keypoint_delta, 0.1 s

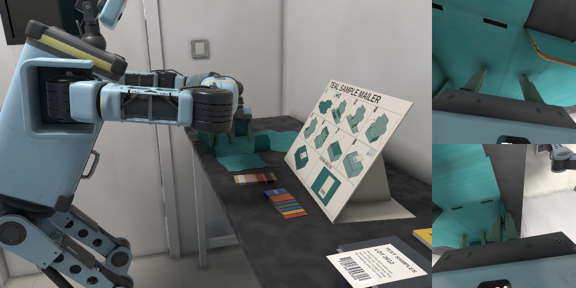R -24 350 1145, -9 92 39, -96 2 -27, 7. L 80 387 1295, 10 94 -34, 96 0 27, 70. Base. Camera 1235, -1 30 95, 100 5 0

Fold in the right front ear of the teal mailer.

R499501508492500498504500501 L500507499495500500504500502 B500500500
